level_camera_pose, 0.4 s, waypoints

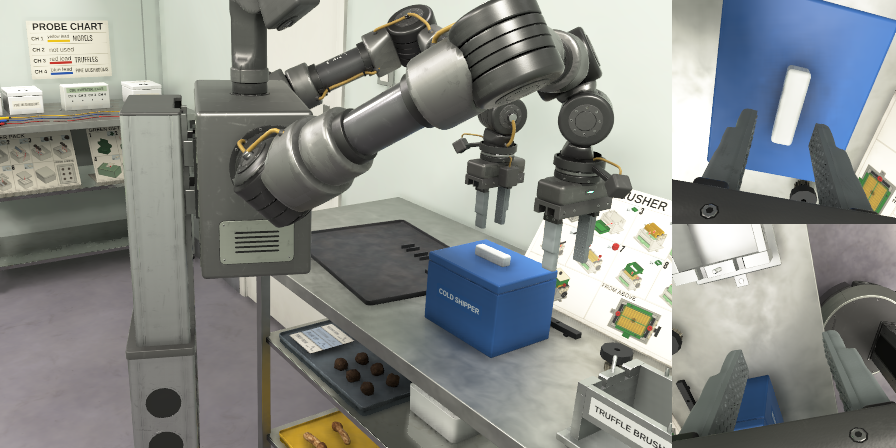R 347 373 962, 0 100 0, -85 0 -53, 56. L 314 430 1305, 0 100 0, 84 0 54, 40. Base. Camera 666, 1 32 95, 100 -3 0
R587593490500600500415500447056 L578608576500600500584500554040 B500500500

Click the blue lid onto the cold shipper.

R587593491 L563598580500600500585500553040
